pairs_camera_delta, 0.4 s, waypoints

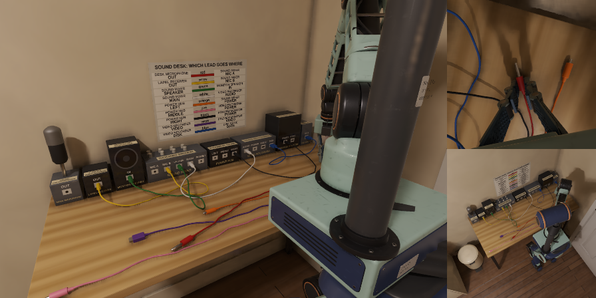R 426 37 1023, 11 86 50, 86 17 -48, 14. Base. Camera 437, -2 -93 -36

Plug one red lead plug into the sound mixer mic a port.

position x=-59 y=-81 z=-38 rotation rx=-0.3 ry=-7.7 rz=-3.3 grip=-6 | base forward=+0 left=+0 turn_left=+0.0
